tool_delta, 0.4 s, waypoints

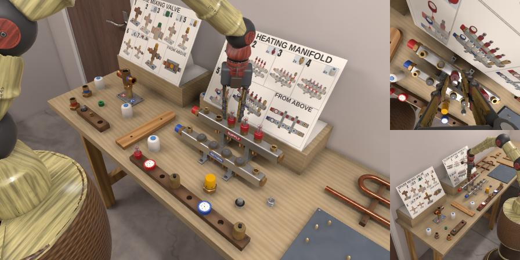R 125 596 786, 0 100 0, 99 0 -11, 33. Base. Camera 760, 0 65 76, 100 0 0

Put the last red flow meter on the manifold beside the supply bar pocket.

R485457446500500500509 B499500500
